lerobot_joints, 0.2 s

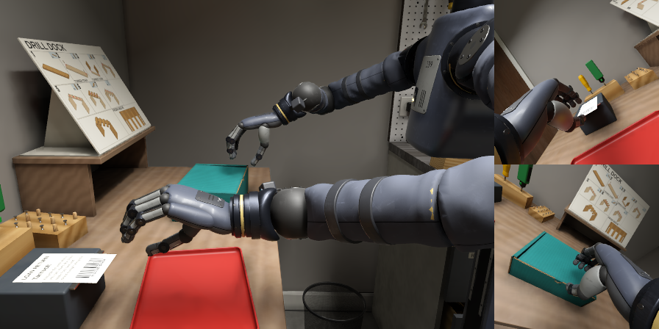R joints 63 35 -78 124 18 -83 81, 519 -47 107, 28 13 -95, 95 7 29, 41, tips 15 19 124, 21 76 126, 4 75 125, -13 75 122, -27 77 109. L joints 25 74 -55 114 -38 -52 113, 574 397 95, 75 15 -65, -63 -13 -76, 24, tips 15 -27 125, 21 -66 125, 4 -66 125, -12 -67 122, -27 -69 109. Torso joints 743. Base. Camera 333 835 339, 19 -94 -27, -98 -20 0
{"right_j1.pos": 63.4, "right_j2.pos": 35.3, "right_j3.pos": -78.4, "right_j4.pos": 124.4, "right_j5.pos": 17.5, "right_j6.pos": -83.0, "right_j7.pos": 81.4, "right_grip.pos": 43, "right_thumb_x.pos": 15.3, "right_thumb_y.pos": 19.0, "right_thumb_z.pos": 124.4, "right_index_x.pos": 21.0, "right_index_y.pos": 75.7, "right_index_z.pos": 125.7, "right_middle_x.pos": 3.9, "right_middle_y.pos": 74.6, "right_middle_z.pos": 125.3, "right_ring_x.pos": -12.7, "right_ring_y.pos": 75.3, "right_ring_z.pos": 121.7, "right_little_x.pos": -27.1, "right_little_y.pos": 77.3, "right_little_z.pos": 109.1, "left_j1.pos": 24.7, "left_j2.pos": 74.5, "left_j3.pos": -55.1, "left_j4.pos": 114.2, "left_j5.pos": -38.2, "left_j6.pos": -51.8, "left_j7.pos": 112.8, "left_grip.pos": 25, "left_thumb_x.pos": 14.7, "left_thumb_y.pos": -27.2, "left_thumb_z.pos": 124.6, "left_index_x.pos": 21.5, "left_index_y.pos": -65.9, "left_index_z.pos": 125.5, "left_middle_x.pos": 3.8, "left_middle_y.pos": -66.2, "left_middle_z.pos": 125.3, "left_ring_x.pos": -12.1, "left_ring_y.pos": -67.1, "left_ring_z.pos": 121.7, "left_little_x.pos": -27.1, "left_little_y.pos": -68.9, "left_little_z.pos": 108.8, "t1.pos": 743.5, "forward.pos": 0.0, "left.pos": 0.0, "turn_left.pos": 0.0}

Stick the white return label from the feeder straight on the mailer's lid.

{"right_j1.pos": 64.8, "right_j2.pos": 35.3, "right_j3.pos": -78.7, "right_j4.pos": 124.7, "right_j5.pos": 18.6, "right_j6.pos": -83.4, "right_j7.pos": 81.8, "right_grip.pos": 43, "right_thumb_x.pos": 15.1, "right_thumb_y.pos": 18.9, "right_thumb_z.pos": 124.4, "right_index_x.pos": 21.0, "right_index_y.pos": 75.3, "right_index_z.pos": 125.0, "right_middle_x.pos": 3.6, "right_middle_y.pos": 75.0, "right_middle_z.pos": 125.2, "right_ring_x.pos": -12.6, "right_ring_y.pos": 75.9, "right_ring_z.pos": 121.7, "right_little_x.pos": -27.1, "right_little_y.pos": 77.6, "right_little_z.pos": 109.1, "left_j1.pos": 26.3, "left_j2.pos": 71.9, "left_j3.pos": -57.7, "left_j4.pos": 112.5, "left_j5.pos": -37.6, "left_j6.pos": -57.9, "left_j7.pos": 111.7, "left_grip.pos": 26, "left_thumb_x.pos": 14.9, "left_thumb_y.pos": -27.0, "left_thumb_z.pos": 124.6, "left_index_x.pos": 21.5, "left_index_y.pos": -66.9, "left_index_z.pos": 125.5, "left_middle_x.pos": 3.8, "left_middle_y.pos": -67.2, "left_middle_z.pos": 125.3, "left_ring_x.pos": -12.1, "left_ring_y.pos": -67.1, "left_ring_z.pos": 121.7, "left_little_x.pos": -27.2, "left_little_y.pos": -69.0, "left_little_z.pos": 108.9, "t1.pos": 743.2, "forward.pos": 0.0, "left.pos": 0.0, "turn_left.pos": 0.0}
